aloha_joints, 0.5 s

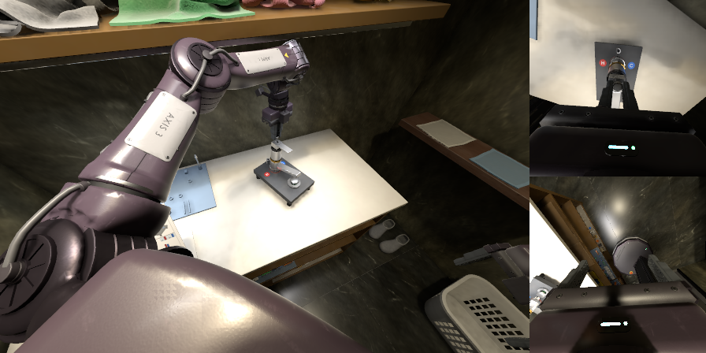R joints 158 68 -144 131 -85 23 -157, 359 -295 295, 0 -1 -100, -86 -50 0, 110. L joints 109 16 -133 44 -77 39 6, 656 282 248, -1 -1 -100, 95 -32 -1, 16. Torso joints 819. Base. Camera 131 49 684, 56 30 -77, 48 -88 0
[1.899, 0.285, -2.322, 0.761, -1.342, 0.683, 0.107, 0.15, 2.762, 1.183, -2.518, 2.295, -1.475, 0.402, -2.733, 1.00, 0.819, 0.000, 0.000, 0.000]

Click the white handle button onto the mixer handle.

[1.892, 0.297, -2.320, 0.766, -1.327, 0.676, 0.109, 0.00, 2.752, 1.167, -2.510, 2.300, -1.463, 0.407, -2.714, 1.00, 0.819, 0.000, -0.001, -0.003]
